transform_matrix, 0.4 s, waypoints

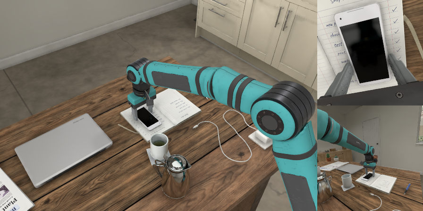R 892 110 22, 0 0 -100, -1 100 0, 67. Camera 140 590 895, 59 -44 -68, -61 -80 -1
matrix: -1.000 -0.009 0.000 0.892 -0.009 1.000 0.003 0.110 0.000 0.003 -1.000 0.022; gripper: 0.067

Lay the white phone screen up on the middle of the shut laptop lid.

matrix: -1.000 -0.009 -0.001 0.893 -0.009 1.000 0.003 0.115 0.001 0.003 -1.000 0.035; gripper: 0.053
